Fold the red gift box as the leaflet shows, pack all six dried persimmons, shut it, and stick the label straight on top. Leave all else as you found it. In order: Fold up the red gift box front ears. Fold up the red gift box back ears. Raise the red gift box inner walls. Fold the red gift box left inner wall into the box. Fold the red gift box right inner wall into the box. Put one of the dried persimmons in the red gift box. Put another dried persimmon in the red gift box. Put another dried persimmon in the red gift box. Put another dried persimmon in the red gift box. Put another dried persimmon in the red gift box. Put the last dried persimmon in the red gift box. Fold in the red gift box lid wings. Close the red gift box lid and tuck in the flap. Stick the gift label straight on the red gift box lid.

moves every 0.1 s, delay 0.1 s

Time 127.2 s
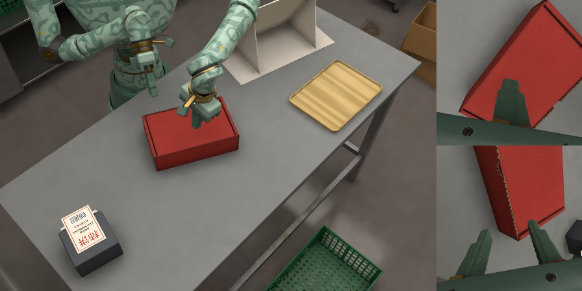C554 R453754479519579442525439425050e377737510 L487747442486599501432489573000e525678505

hold
L502501498
hold
hold
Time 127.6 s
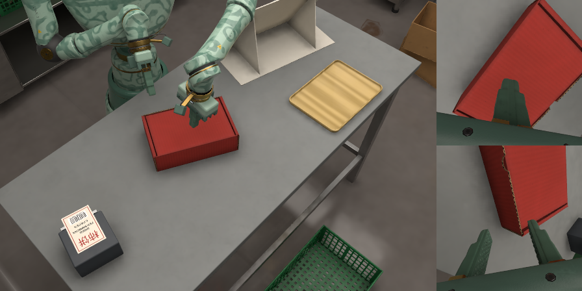C554 R452755480519580443526440424050e375737512 L486748443486599502432489573000e522678507

hold
hold
hold
hold
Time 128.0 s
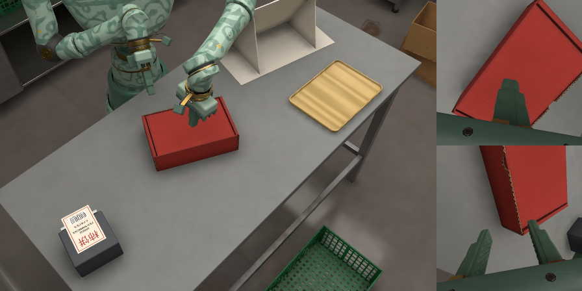C554 R452754480519580443526440424050e375737513 L486747443486599502432489573000e522678507

hold
R499499490494500498480 L512499506501495501500
R498499478487500496500 L525498511503489501500
R496499466480499493500 L535497515504484502500
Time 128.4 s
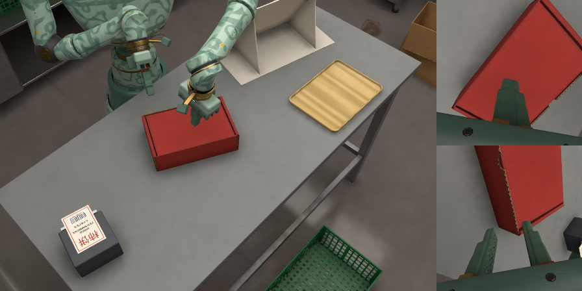C554 R452754477520576438524435428030e374736511 L489747445485599502429488569000e523678508

R495498459475499491500 L538496517504482502500
R493498454472499490500 L540496518505482502500
R492497452471499490500e479481469 L541496518505482502500
R488497447471499489500e482480471 L541497518505481502500
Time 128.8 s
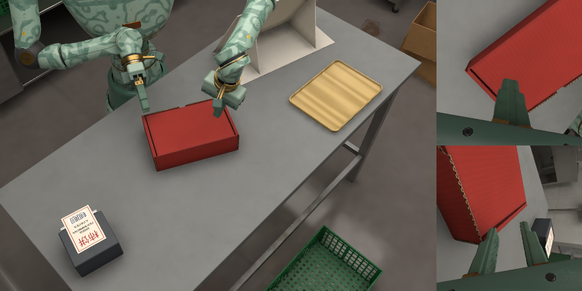C554 R450754460528546416515411456030e364731498 L505746451482598504414482548000e535677516

R482496444472498490500 L540497518505482502500
R472497442477497492500 L534497516504485502500
R462498442484497494500 L527497512503488501500
R455499443492498497500e470474481 L515498507502493501500
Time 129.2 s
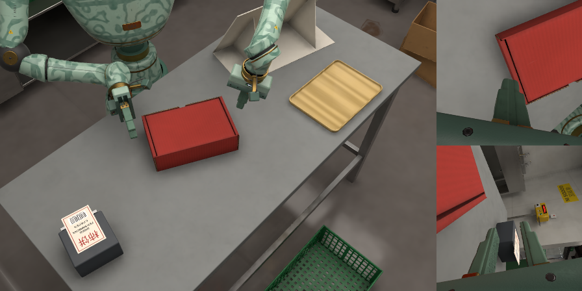C554 R441753436534510407504401491030e356723488 L520744458478597504406478525000e544675524

R451499445497498499500e469471482
R451498446502498501500e469468483
R452497447506499503500e471467485
R455495448510499504500e475465485
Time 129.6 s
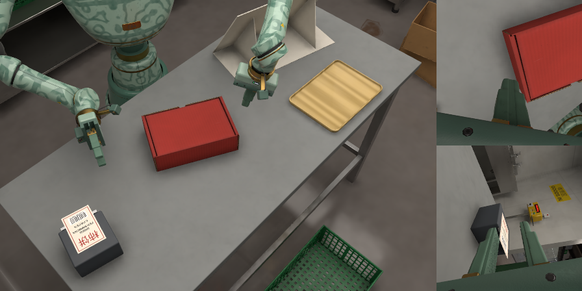C554 R421753413537507407503400493030e343711480 L523744459477597505405477521000e545675526

R460494452512499505500
R469495462512500505500
R478496473510500504500
R488497486
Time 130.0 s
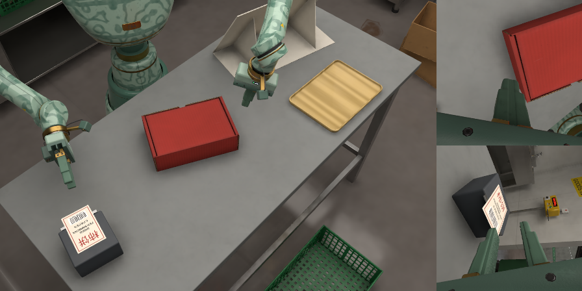C554 R406751395536524410509403478030e335698475 L523744459477597505405477521000e545675526

R496498495502500501500
hold
hold
R500500501
